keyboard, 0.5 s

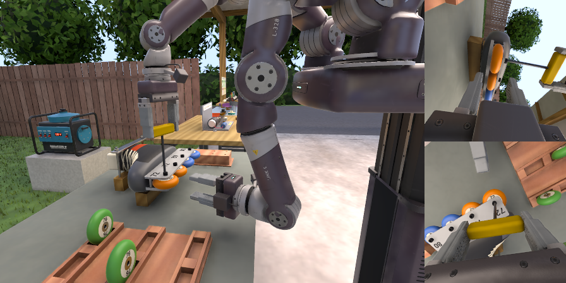R -134 118 590, 0 100 -1, -52 -1 -86, 84. L -47 263 552, -85 0 52, 0 -100 0, 42. Base. Camera 353, -1 25 97, 100 2 0

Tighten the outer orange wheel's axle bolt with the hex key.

R> e40 x10
